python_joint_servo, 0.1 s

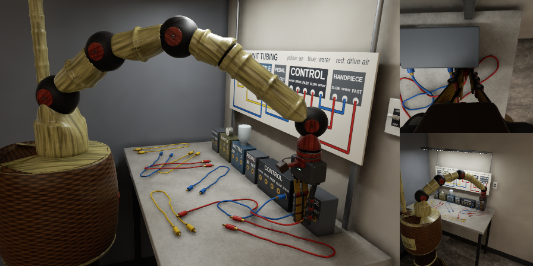R joints 34 52 17 57 2 52 -36, 679 -424 60, 5 1 -100, 1 -100 -1, 13. Torso joints 257. Base. Camera 128 -1084 516, 32 91 -26, 94 -33 2
arm.servo_j([0.591, 0.905, 0.293, 0.996, 0.043, 0.905, -0.623])
arm.gripper.move(0.013)
torso.move(0.257)
base.move(0.000, 0.000, 0.000)

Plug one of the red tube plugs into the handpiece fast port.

arm.servo_j([0.597, 0.877, 0.308, 1.024, 0.050, 0.875, -0.643])
arm.gripper.move(0.007)
